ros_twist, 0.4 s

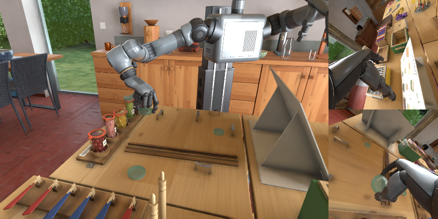R 390 -560 119, 0 0 -100, 71 71 0, 35, tips 16 10 123, 26 78 125, 6 45 64, -13 42 57. L 589 -44 384, 0 0 -100, -100 0 0, 96, tips 17 13 122, 29 -106 123, 6 -107 125, -18 -107 121. Base. Camera 1136 -673 458, -88 22 -41, 25 97 0

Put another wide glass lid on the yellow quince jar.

right_twist: {linear: {x: -0.101, y: -0.187, z: 0.044}, angular: {x: 0.00, y: 0.00, z: 0.00}}
right_gripper: {position: 0.020}
right_thumb: {thumb_x: 0.003, thumb_y: 0.000, thumb_z: -0.001}
right_index: {index_x: 0.000, index_y: 0.000, index_z: 0.000}
right_middle: {middle_x: 0.000, middle_y: 0.000, middle_z: 0.000}
right_ring: {ring_x: 0.000, ring_y: 0.003, ring_z: -0.002}
left_twist: {linear: {x: 0.000, y: 0.000, z: 0.000}, angular: {x: 0.00, y: 0.00, z: 0.00}}
left_gripper: {position: 0.096}
left_thumb: {thumb_x: 0.000, thumb_y: 0.000, thumb_z: 0.000}
left_index: {index_x: 0.000, index_y: 0.000, index_z: 0.000}
left_middle: {middle_x: 0.000, middle_y: 0.000, middle_z: 0.000}
left_ring: {ring_x: 0.000, ring_y: 0.000, ring_z: 0.000}
cmd_vel: {linear: {x: 0.000, y: 0.000}, angular: {z: 0.000}}
